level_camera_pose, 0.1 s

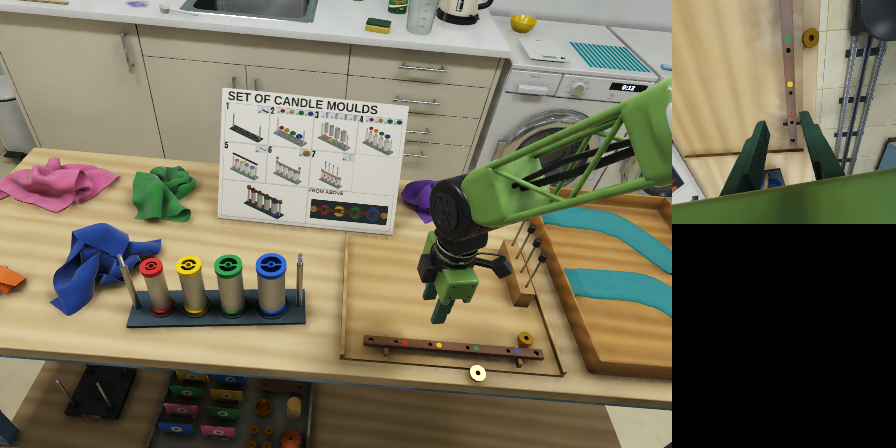R 218 639 480, 0 100 0, 14 0 -99, 40. Base. Camera 760, 5 68 73, 100 -8 0
R554660370500600500514500401040 B500500500

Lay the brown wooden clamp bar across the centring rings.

R565666367500600500501500400040
